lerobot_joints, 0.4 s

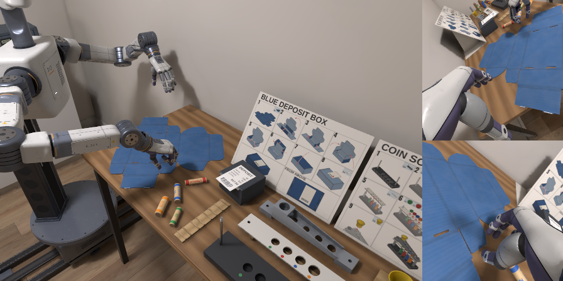R joints 86 73 -97 100 89 -39 -3, 571 -344 829, 6 3 -100, 87 49 6, 28, tips 15 25 125, 24 68 126, 6 69 125, -10 40 66, -22 39 59. L joints 61 39 -45 107 76 -79 2, 543 97 932, 0 -9 -100, -58 81 -7, 96, tips 15 12 123, 21 -106 124, 4 -106 125, -12 -107 121, -28 -105 102. Torso joints 582. Base. Camera 677 -1221 1553, 6 81 -58, 100 -8 0
{"right_j1.pos": 86.5, "right_j2.pos": 73.0, "right_j3.pos": -96.9, "right_j4.pos": 100.4, "right_j5.pos": 88.9, "right_j6.pos": -39.4, "right_j7.pos": -2.8, "right_grip.pos": 29, "right_thumb_x.pos": 15.1, "right_thumb_y.pos": 25.1, "right_thumb_z.pos": 124.6, "right_index_x.pos": 23.7, "right_index_y.pos": 67.9, "right_index_z.pos": 125.7, "right_middle_x.pos": 6.4, "right_middle_y.pos": 68.6, "right_middle_z.pos": 125.4, "right_ring_x.pos": -9.8, "right_ring_y.pos": 39.9, "right_ring_z.pos": 65.6, "right_little_x.pos": -21.6, "right_little_y.pos": 39.3, "right_little_z.pos": 59.2, "left_j1.pos": 61.2, "left_j2.pos": 38.6, "left_j3.pos": -44.8, "left_j4.pos": 106.6, "left_j5.pos": 76.1, "left_j6.pos": -78.7, "left_j7.pos": 1.6, "left_grip.pos": 100, "left_thumb_x.pos": 15.1, "left_thumb_y.pos": 12.1, "left_thumb_z.pos": 123.0, "left_index_x.pos": 21.1, "left_index_y.pos": -105.7, "left_index_z.pos": 124.2, "left_middle_x.pos": 4.0, "left_middle_y.pos": -106.2, "left_middle_z.pos": 125.5, "left_ring_x.pos": -12.4, "left_ring_y.pos": -106.9, "left_ring_z.pos": 121.3, "left_little_x.pos": -28.3, "left_little_y.pos": -104.5, "left_little_z.pos": 102.1, "t1.pos": 582.1, "forward.pos": 0.0, "left.pos": 0.0, "turn_left.pos": 0.0}

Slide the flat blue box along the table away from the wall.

{"right_j1.pos": 86.4, "right_j2.pos": 73.0, "right_j3.pos": -96.9, "right_j4.pos": 100.4, "right_j5.pos": 89.0, "right_j6.pos": -39.3, "right_j7.pos": -2.9, "right_grip.pos": 29, "right_thumb_x.pos": 15.2, "right_thumb_y.pos": 25.1, "right_thumb_z.pos": 124.6, "right_index_x.pos": 23.7, "right_index_y.pos": 67.9, "right_index_z.pos": 125.8, "right_middle_x.pos": 6.3, "right_middle_y.pos": 68.6, "right_middle_z.pos": 125.6, "right_ring_x.pos": -9.9, "right_ring_y.pos": 39.9, "right_ring_z.pos": 66.0, "right_little_x.pos": -21.6, "right_little_y.pos": 39.7, "right_little_z.pos": 58.5, "left_j1.pos": 61.6, "left_j2.pos": 24.4, "left_j3.pos": -50.5, "left_j4.pos": 82.6, "left_j5.pos": 77.5, "left_j6.pos": -73.2, "left_j7.pos": -24.4, "left_grip.pos": 100, "left_thumb_x.pos": 15.0, "left_thumb_y.pos": 12.0, "left_thumb_z.pos": 123.1, "left_index_x.pos": 21.1, "left_index_y.pos": -105.7, "left_index_z.pos": 124.2, "left_middle_x.pos": 3.9, "left_middle_y.pos": -106.0, "left_middle_z.pos": 125.5, "left_ring_x.pos": -12.3, "left_ring_y.pos": -106.7, "left_ring_z.pos": 121.3, "left_little_x.pos": -28.7, "left_little_y.pos": -105.1, "left_little_z.pos": 101.7, "t1.pos": 582.1, "forward.pos": 0.0, "left.pos": 0.0, "turn_left.pos": 0.0}
